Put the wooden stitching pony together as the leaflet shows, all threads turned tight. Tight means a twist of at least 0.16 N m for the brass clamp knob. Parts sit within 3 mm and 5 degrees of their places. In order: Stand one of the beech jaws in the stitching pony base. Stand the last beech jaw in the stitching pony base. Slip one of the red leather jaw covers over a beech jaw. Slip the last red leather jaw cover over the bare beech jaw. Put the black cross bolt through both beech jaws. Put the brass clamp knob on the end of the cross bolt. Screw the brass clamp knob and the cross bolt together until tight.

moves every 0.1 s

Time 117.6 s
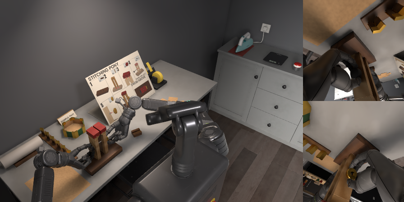C538 R447725459435499424509599492024t513528624i524567625m507567625r490540561l479540556e554706486 L431725440564500577495400505025t516473624i524433626m506433626r490460565l479461558e412723331

R500500499463499455500t504517496i498493499m499493498r500501497l500500498 L501499499537500544500t499488497i499506499m500506498r500500497l501500497
R500500500463500455500t505516496i499494499l500500498 L501499499537500544500t498492498i500504499m500504498r500500497
R500500499463500456500t505514496m500494498r500501497l500501498 L501499499537500544500t498494498i500503499l501499498
R500500499463500455500t505511497i499495498m500495498l500501498 L501500499537500544500t498495499m500503499r500500497l500500498
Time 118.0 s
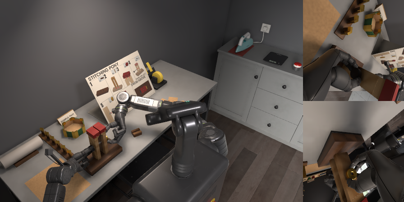C538 R447725459435500424561560448024t514528624i524567625m506567625r490541558l478540553e536705483 L431725440565500576551426457025t516473624i524434625m506433625r490460561l479460555e417729317

R500500499471499465500t504509498i499496499m500496499r500501498l500501498 L501500499529500535500i499502499r500499498l500499498
R500500499485500482500t503508498m500497499 L501500499516499518500t499492498i499503499m500504499r500499498
R501501499495500495500t503510498i499495499m500496499r500501499l500501499 L501499499505499505500t499491498r500499498l500499498
Rr500501499 Lr500499498
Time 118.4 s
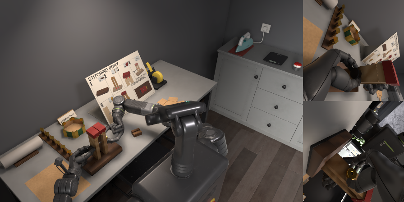C538 R447725459436500423575523438025t515527624i524568625m506567625r490542556l478541551e527707479 L431725440564500577570460441025t516473624i523433625m506433625r490459559l479459553e422734312

Lt499491498i500504499m500505498
L500500500r500499499l500499499
Lr499499499
Rt501505499i500498499m500498499 Lt499495499i500502500m500502499r500500499
Rt500500499i500500501m500499500 Lt500499500i499500500m500500501r500501501l500501501
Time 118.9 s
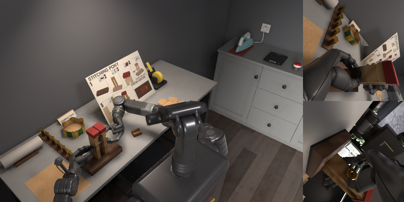C538 R447725459436500423575523438025t515527624i524568625m506567625r490543556l478542551e527707478 L431725440564500577570459441025t516473624i524433625m506433625r490458557l478458551e422734312

R500500500508500509500t500499500i500501500m500501500e508494505 L500499500492500491500t500501500i500499500m500499500
R500500499522501526500t501499500i500502500m500502500 L500499500478500474500t500502500i500498500m500498500e486487513
R501499500533501539500t501498500i500503499m500503500 L501498500468500461500t500502500i500498500m500498500
R502498500537500544500t500498500i500503500m500503500 L501498500463500456500t500502500i500497500m500497500
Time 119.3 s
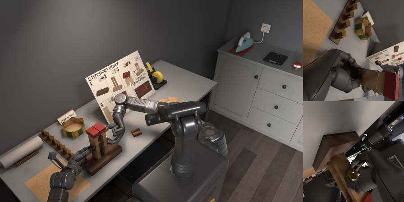C538 R446726459435500424562559448030t515525624i524570625m506570625r490543556l478542551e535705483 L431726440564500577552427456030t516476624i524431625m506431625r490459558l478459552e418730317

R502498500537500544500t500497500m500503500 L502498500463500456500t500503500m500497500
R502498499537500544500t500497500r500499502l500500502 L501498500463501456500i500498500m500497500r500500502l500500502
R502498499537500544500i500501500r500498506l501498505 L501498499463501457500i500498500r500502503l500500503
R502498499537500544500r500499505l501497504e544506501 L501498500463501456500r500501506l501501503
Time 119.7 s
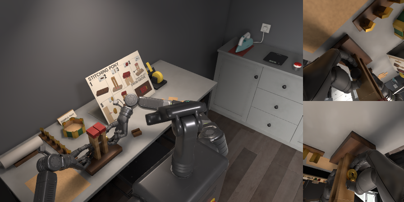C538 R447726459436500423510599491035t515522624i524572625m506572625r490541558l478541553e553707486 L431725440564500577496400503036t515479624i524428625m506427626r490460560l478459554e412723330

R501499499537500544500r500499503l501498504 L501499500463500456500l500500502
R501499498536500544500r500500502l500500503 L501499500463500456500m501500500l501502503
R501499498529500535500t500504500i500496500m500495500r500499505l500500504 L500499499471500466500t500495500i500505500m501505500r500499503l501501504
R501499499515501518500 L500499499485501482500m500506500
